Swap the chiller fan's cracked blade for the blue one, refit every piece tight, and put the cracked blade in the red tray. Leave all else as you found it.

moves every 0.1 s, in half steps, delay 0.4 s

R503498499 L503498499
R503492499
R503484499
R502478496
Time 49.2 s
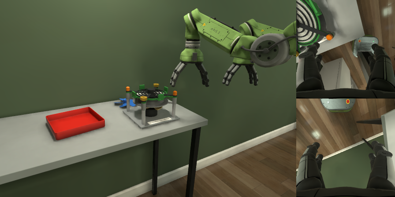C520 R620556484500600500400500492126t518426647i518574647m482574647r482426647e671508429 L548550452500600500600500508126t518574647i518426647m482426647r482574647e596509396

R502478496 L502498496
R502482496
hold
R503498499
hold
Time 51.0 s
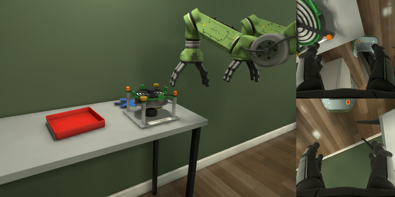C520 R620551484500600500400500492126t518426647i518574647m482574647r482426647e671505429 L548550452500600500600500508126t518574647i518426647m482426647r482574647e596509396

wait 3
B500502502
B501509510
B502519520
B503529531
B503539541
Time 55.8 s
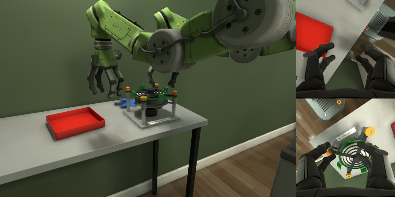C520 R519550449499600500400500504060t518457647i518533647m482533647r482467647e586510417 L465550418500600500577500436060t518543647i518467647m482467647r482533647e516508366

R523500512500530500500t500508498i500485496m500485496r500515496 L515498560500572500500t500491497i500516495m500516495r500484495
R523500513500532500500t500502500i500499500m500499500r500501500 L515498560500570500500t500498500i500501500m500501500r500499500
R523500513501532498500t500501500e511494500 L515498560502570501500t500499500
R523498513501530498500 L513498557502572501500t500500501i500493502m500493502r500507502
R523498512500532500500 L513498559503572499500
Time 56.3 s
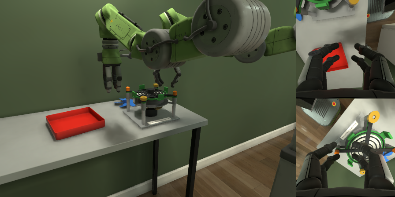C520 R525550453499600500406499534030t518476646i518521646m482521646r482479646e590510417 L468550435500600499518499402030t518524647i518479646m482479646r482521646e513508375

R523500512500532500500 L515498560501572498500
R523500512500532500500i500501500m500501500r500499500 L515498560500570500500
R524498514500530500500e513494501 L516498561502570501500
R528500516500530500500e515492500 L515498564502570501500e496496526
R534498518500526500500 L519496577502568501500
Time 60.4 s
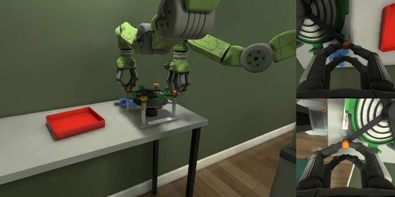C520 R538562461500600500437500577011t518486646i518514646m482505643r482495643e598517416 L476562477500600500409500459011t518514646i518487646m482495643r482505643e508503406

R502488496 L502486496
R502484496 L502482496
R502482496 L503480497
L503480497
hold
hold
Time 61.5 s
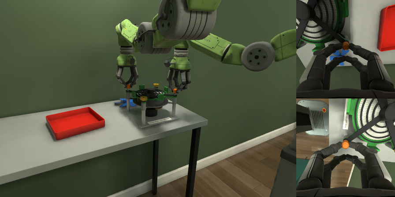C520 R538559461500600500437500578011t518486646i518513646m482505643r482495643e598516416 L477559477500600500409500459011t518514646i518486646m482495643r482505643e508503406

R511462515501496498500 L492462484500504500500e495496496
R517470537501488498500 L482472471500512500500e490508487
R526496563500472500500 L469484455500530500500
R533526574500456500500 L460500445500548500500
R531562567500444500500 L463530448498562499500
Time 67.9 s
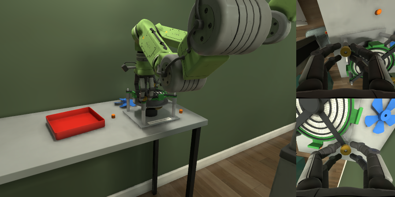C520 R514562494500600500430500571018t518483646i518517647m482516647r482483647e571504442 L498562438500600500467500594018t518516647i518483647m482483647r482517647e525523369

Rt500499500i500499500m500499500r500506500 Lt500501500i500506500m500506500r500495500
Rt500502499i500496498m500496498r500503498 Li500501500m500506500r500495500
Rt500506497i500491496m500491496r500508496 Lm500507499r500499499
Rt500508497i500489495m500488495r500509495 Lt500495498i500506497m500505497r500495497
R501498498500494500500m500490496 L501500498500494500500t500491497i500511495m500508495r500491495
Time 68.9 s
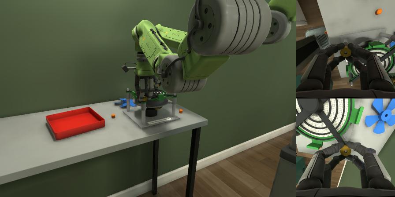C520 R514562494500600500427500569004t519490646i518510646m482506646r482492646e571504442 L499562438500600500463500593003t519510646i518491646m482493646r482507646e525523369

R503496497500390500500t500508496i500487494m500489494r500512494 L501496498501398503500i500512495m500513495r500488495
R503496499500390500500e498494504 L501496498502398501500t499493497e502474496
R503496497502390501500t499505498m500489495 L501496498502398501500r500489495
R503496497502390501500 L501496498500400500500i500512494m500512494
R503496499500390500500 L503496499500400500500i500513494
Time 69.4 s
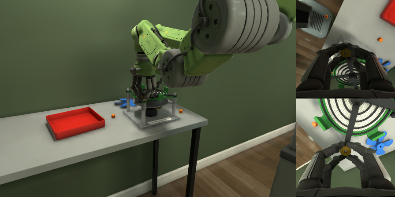C520 R514562494500600500401500483000t519492645i518508646m482506646r482493646e571501442 L499562438500600499406500534000t519507645i518494646m482494646r482505646e526518368

R503496499501390498500 L503498499500398500500
R503496499500390500500 L503496499500398500500
R503496499500390500500 L502496496500398500500
R504496500500390500500 L502498496500400500500
R503496499502388501500 L503496497500398500500
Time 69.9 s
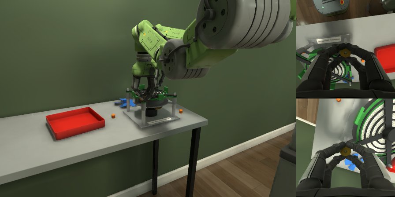C520 R514562494500600500458500409000t519493645i518508646m482506645r482493646e571500442 L499562438500600500415500447000t519507645i518494646m482495646r482504646e526512367

R503496499502390501500 L503496497500398500500e499496502
R503496499500390500500 L503496499502398501500
R503496499500390500500 L503496499501400503500
R503496499500390500500e499496502 L503496497500400500500e499490502
R503496499502390501500 L503496497500398500500e498502504
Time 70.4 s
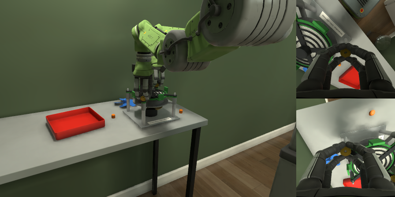C520 R514562494500600500552500415000t519493645i518508646m482506645r482493645e572496442 L498562438500600500489500401000t519507645i518495646m482495646r482504646e526508366

R503496499500390500500e499504502 L503496499500398500500
R503496499500390500500 L503496499500398500500e498502504
R503496499500388500500 L503496499502398501500
R503496499500388500500e499498502 L503496499502398501500e499504502
R503496499500390500500 L503496499500400500500
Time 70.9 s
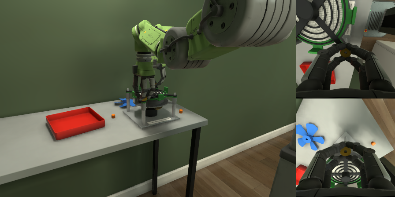C520 R514562494500600500600500494000t519493645i518508646m482506645r482493646e571495442 L498562438500600500571500429000t519507646i518495646m482495646r482505646e526507366

R503496499499390502500m500490495r500511495 L503496499500398500500e498496504
R503496499500390500500t499501499i500493497m500495497r500507497e498492504 L503496499500398500500t500497498i500507496m500507496r500494496e498496504
R503496499500398500500t499495501i500502500m500503500r500498500 L503496499502404501500t500504500i500497499m500497499r500504499e498502504
R501496498500434500500t499492502i500508501m500510501r500492501 L503496499500438500500t500508501i500490501m500490501r500510501
R501496498500480500500t500491502i500509501m500510502r500491501 L503496499500484500500t499509501i500489501m500489501r500511501
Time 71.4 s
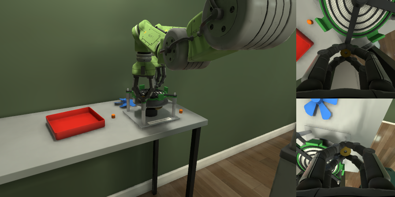C520 R514562494500600500560499580000t519493645i518508646m482506645r482493646e571494442 L498562438500600500599500511000t519507646i518495646m482495646r482505646e526507366

R503498497500538500500t500492502i500509501m500510502r500491501 L503496499500542500500t499508501i500489501m500489501r500511501
R503500497500586500500i500504500m500507501 L503500499500588500500t500503501m500493501r500507501
R503500499500608500500t500499500i500501500m500502500r500498500 L501500498500612500500i500499500m500499500r500502500
R501500498500612500500t500501500i500499500m500499500r500501500 L501500498500616500500t500499500r500499500
R501498498500612500500 L501500498500616500500i500502500
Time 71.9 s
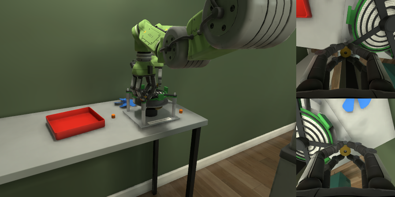C520 R514561494500600500510500599013t519485647i518514647m482514646r482486647e571493442 L499561438500600500582500557013t519515646i518486646m482486646r482513646e526507366

R502498496500614500500 L501500498500616500500
R503498499500614500500 L501500498500616500500m500501500
R503500499502614501500 L503498497500616500500
R503498499502614501500 L503498499500616500500
R502498496500612500500 L501500498500616500500
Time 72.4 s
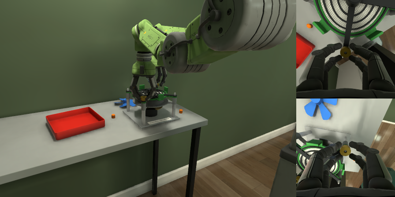C520 R514562494500600500587500550017t519484647i518516647m482516647r482484647e571498442 L499561438500600500593500464017t518516647i518483646m482483646r482517646e526511366

R503498499500612500500 L501500498500616500500
R501498498500612500500 L501498498500616500500
R501498498500614500500 L503498499500616500500
R501498498500614500500 L501498498499616502500
R503500499500612500500 L503498499500616500500
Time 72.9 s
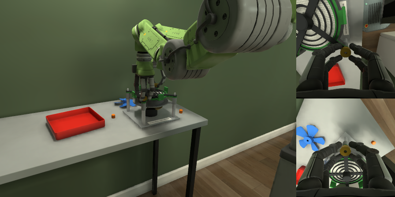C520 R514561494500600500589500454016t519484647i518516647m482516647r482484647e571502442 L499562438500600500517500402016t518516647i518484646m482484646r482516646e526515367

R503498499500612500500 L503500499500614500500
R503498499500612500500 L501500498500614500500
R503498499500612500500 L501498498499616502500
R501500498500612500500e498504504 L501498498500616500500e498504506
R501498498502614501500 L503498499500616500500
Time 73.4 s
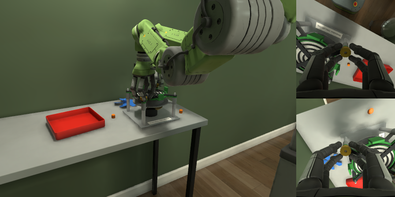C520 R514562494500600500509500400016t519484647i518516647m482516647r482484647e571506442 L499561438500600500425500434016t518516647i518484646m482484646r482516646e525519368

R501498498502614501500 L503500499500616500500e499496502
R503498497500612500500 L503498499500616500500
R503498499499612502500 L501498498500616500500e499496502
R503500499499612502500t500504500i500497500m500496500r500503500 L501500498500616500500t500497500i500502500m500502500r500498500
R501498498500612500500t500506500i500495500m500494500r500505500 L501498498499616502500t500495500i500505500m500505500r500496500e500498500
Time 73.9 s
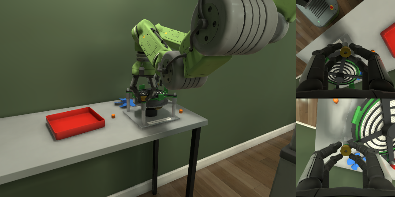C520 R514562494500600501421500439016t519484647i518516647m482516647r482484647e571508442 L499562438500600500405500530016t518516647i518484646m482484646r482516646e525521368

R501496498500606500500t500506500i500495500r500505500 L503498499499608502500t500495500r500496500
R503498499500568500500t500506500i500495500m500494500r500506500 L501498498500570500500t500495500i500505500m500505500r500496500
R503500499500528500500t500506500i500499500m500494500r500501500 Lt500495500i500505500m500505500r500496500
Rt500503499i500497499m500496499r500502499 Lt500501500i500500499m500505500r500495500
Rt500506497i500492497m500492496r500507497 Lt500499499i500502499m500502499r500498499
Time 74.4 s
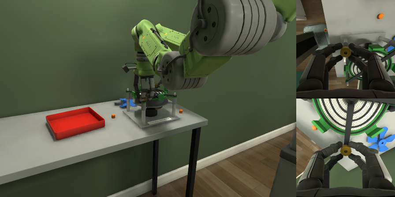C520 R514561494500600500405500533009t519488647i518513647m482512647r482487647e571510443 L498561438500600500476500597011t518513647i518486647m482486647r482514646e525521369

R503498499500492500500t500508495i500487494m500488493r500513494 L503500499500492500500t500495498i500507497m500506497r500493497
R503498499500456500500t500509495i500485494m500487493r500514494 L503500499500454500500t500491496i500512495m500510494r500489494
R503498499500416500500i500486494 L503498499500412500500t500493497i500509496m500508496r500491496
R503496499500396500500t499508497m500488495 L503496497502388501500t500495498i500508497m500508497
R503494497502390501500 L503496497501384503500t500495498m500509497
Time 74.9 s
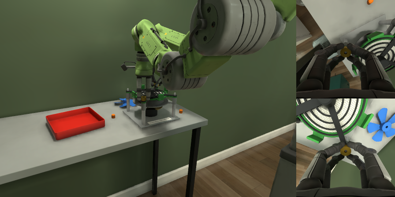C520 R514562494500600500414500552004t519491647i518511647m482509647r482490647e571511443 L498562438500600500497500600006t518510646i518489646m482490647r482512647e525521369

R503496497500388500500 L503496499500382500500t500494497i500509496m500510496r500492497
R503496499500390500500 L503496499500382500500t500492497i500511496m500511495r500490496
R503496499500390500500 L501496498500382500500e499488502
R503496497500390500500 L501496498500382500500
R503496499500388500500 L501496498500382500500i500511495m500511495r500490496
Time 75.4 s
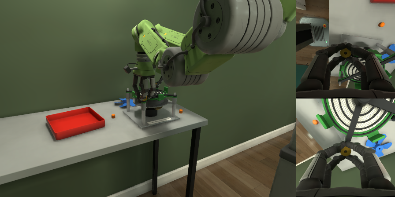C520 R514562494500600500403500477000t519495646i518508646m482506646r482493645e571509442 L499562438499600500425500566000t519507646i518492645m482493646r482508645e526516367

R503496497500388500500 L503496499500384500500
R503496497500390500500 L503496499502384501500
R503496499500390500500 L503498499502382501500
R503496499500390500500 L503496499500382500500
R503496499500388500500 L503496499500382500500
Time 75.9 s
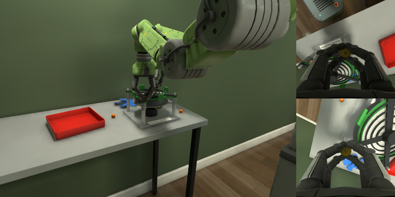C520 R514562494500600500465500406000t519495646i518508646m482506646r482493645e571506442 L498562438500600500405500468000t519506646i518493646m482493645r482507645e526512367

R503496499500390500500 L503498499500384500500e499494502
R503496499500390500500 L503496497500384500500
R503496499500390500500 L503496499500382500500e499502502
R504496500501388503500 L503498499499382502500
R504496500499390502500 L503496499499384502500e499504502
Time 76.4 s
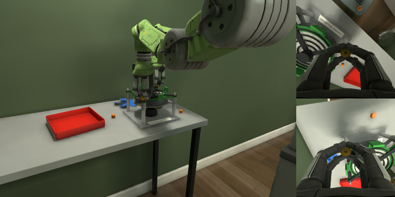C520 R514562494500600500558500419000t519495646i518508646m482506646r482493645e571503442 L498562438500600500479500402000t519506646i518493646m482493645r482507645e526507366

R503496499500390500500 L503496497502382501500
R503496499500390500500t499508496i500488495m500489494r500511495 L503498499502382501500e499502502
R503496499502388501500 L503498499500382500500e498502504
R503496499500388500500e500490500 L503496499500382500500e498504504
R503496499500388500500t499507497m500489495 L503496499500382500500t499492497
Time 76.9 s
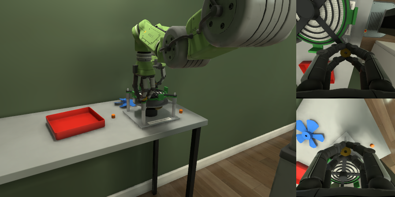C520 R514562494500600500600500503000t519495646i518508646m482505646r482493645e571500442 L498562438500600499573500432000t519506646i518493646m482493646r482507645e526507366

R503496499500390500500t499503498i500493497m500494497r500507497 L503496499500382500500t499496498i500506497m500507497r500495498e499494502
R503496499500398500500t499495500i500502500m500503500r500498500 L503496499500390500500t499504500i500498500m500498500r500503500
R503496499500432500500t499490501i500508501m500510501r500492502 L503498499499428502500t499509501i500492501m500492501r500509502
R503496499500478500500t499490501i500509501m500511501r500491501e498486504 L503498499499478502500t499509501i500491501m500491501r500510502e498506504
R503498499500540500500t499491501i500509501m500511501r500491501 L503498499500540500500t500509501i500490501m500491501r500510502
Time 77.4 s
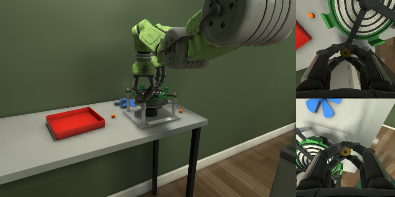C520 R514562494500600500553500585000t519495646i518507646m482505646r482493645e572497442 L498561438500600500596500529000t519506646i518493646m482493646r482507645e526507366

R503500497500586500500t500496500i500504500m500505500 L501498498500586500500t500503500i500493501
R501498498500608500500t500499500i500501500m500501500r500498500 L501498498500608500500i500498500m500499500r500501500
R502500496499612502500t500501500i500499500r500501500 L501500498500612500500i500501500
R501498498500610500500m500499500 L501500498500612500500t500499500
R503500497500610500500t500501500 L503498499500614500500
